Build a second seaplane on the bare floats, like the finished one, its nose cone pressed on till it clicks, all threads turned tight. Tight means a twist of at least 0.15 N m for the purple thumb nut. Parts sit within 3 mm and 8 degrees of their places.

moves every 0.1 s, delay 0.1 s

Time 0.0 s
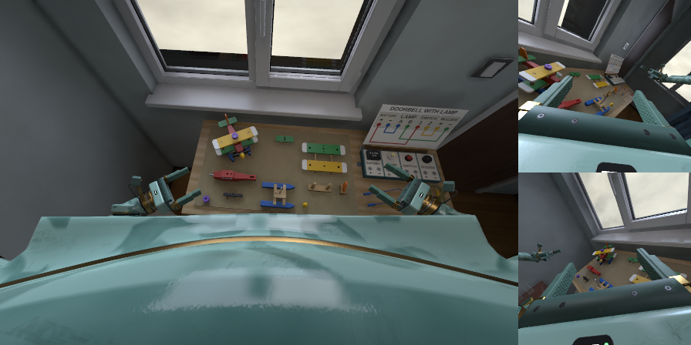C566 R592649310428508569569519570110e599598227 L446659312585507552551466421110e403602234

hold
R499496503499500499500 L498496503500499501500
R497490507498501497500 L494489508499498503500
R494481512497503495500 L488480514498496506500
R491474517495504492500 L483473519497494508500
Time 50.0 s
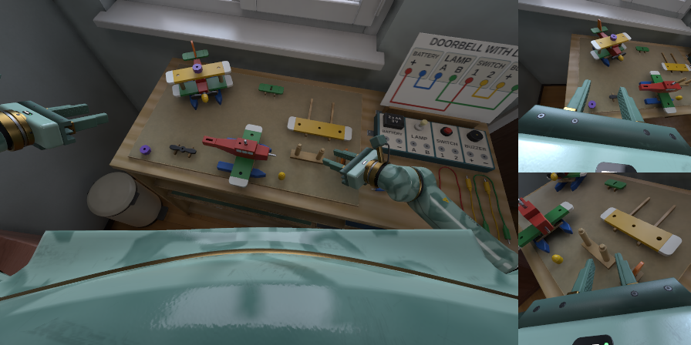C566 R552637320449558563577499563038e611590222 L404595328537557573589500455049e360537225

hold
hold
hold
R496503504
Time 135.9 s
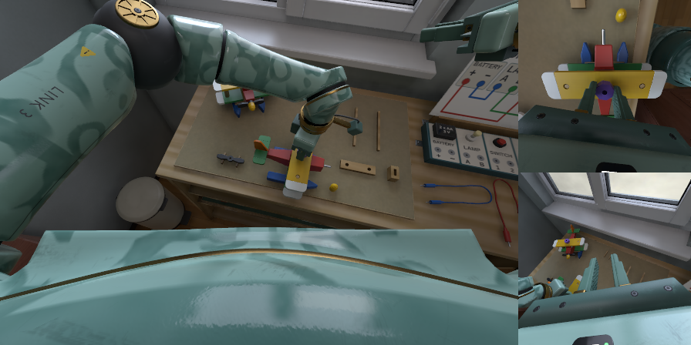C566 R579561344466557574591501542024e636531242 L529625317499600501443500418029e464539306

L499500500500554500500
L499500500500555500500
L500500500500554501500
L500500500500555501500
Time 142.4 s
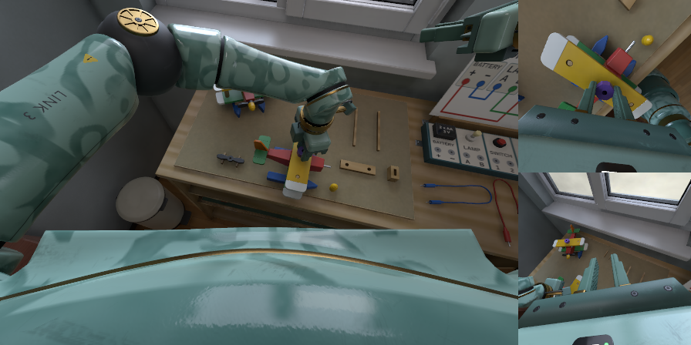C566 R579561345466557574591501542024e636531242 L529625317500600500505500400029e463542306

L499500500500556500500
L499500500501556500500
L499500501501556500500
L499500501500556500500
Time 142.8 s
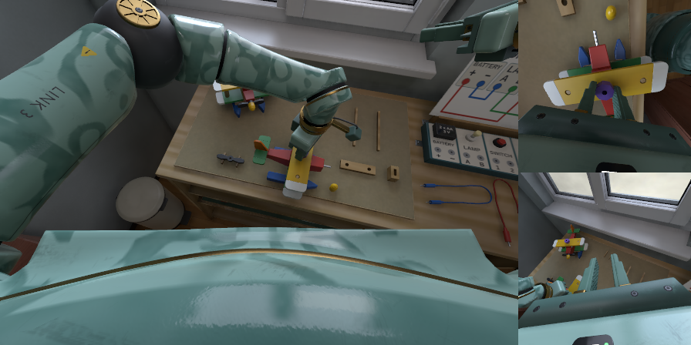C566 R579561345466557574591501542024e636531242 L529625317500600501430500429029e464540306

L499500501500557500500
L499500501500556501500
L499500501500557500500
L500500501500556500500
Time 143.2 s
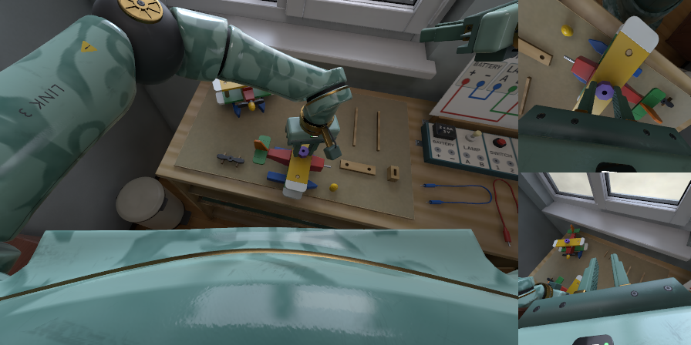C566 R579561345466557574591501542024e636531242 L529625317499600500400499504029e465537305

L500500501501547500500
L500499501501532500500
L500499501501517500512
L500499500500507500500
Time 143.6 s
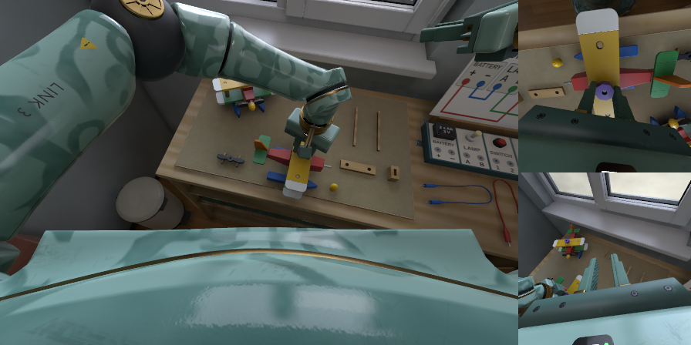C566 R579561344466557574591501542024e636531242 L529625317500600500419499559029e466536305

hold
hold
L500500500501488500500
L500500500501466500500
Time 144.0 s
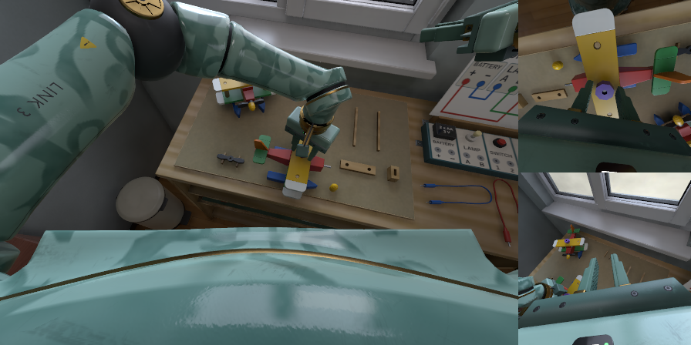C566 R579561344466557574591501542024e636531242 L529625317500600500420499560041e466536305

L500500499500450500500
L499499499500444500500e497507501
L500499500500444500500
L500500500500443500500
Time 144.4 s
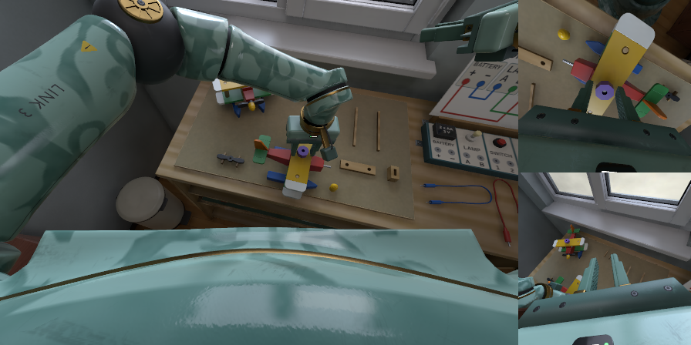C566 R579561345466557574591501542024e636531242 L529625317499600501400499493041e465537305

L500500500500443499500
L499499500501443500500
L499499500500444500500
L500500499500444500500
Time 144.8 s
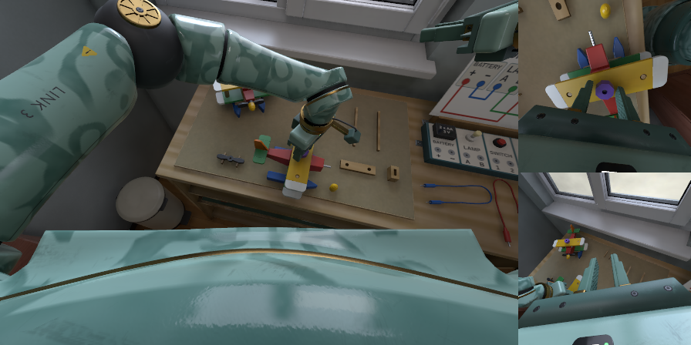C566 R579561344466558574591501542024e636531242 L529625317499600501438500422041e464539305

L500500499501444500500
L500500499501444500500
L500499500500444499500
L500500500500444499500
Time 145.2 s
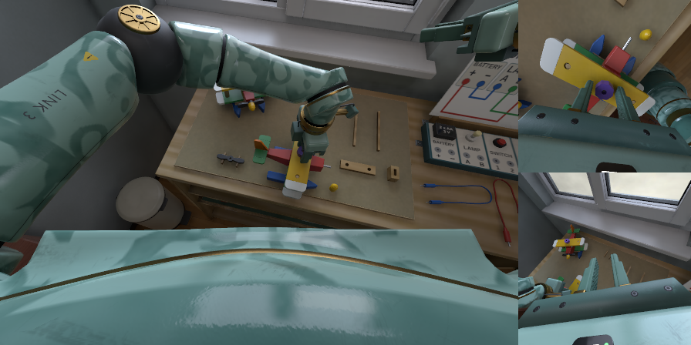C566 R579561345466557574591501542024e636531242 L529625317499600501515501401041e463542306

L499500500500443500500e496510500
L499499500501444500500
L500500499501444500500
L500500499500444500500
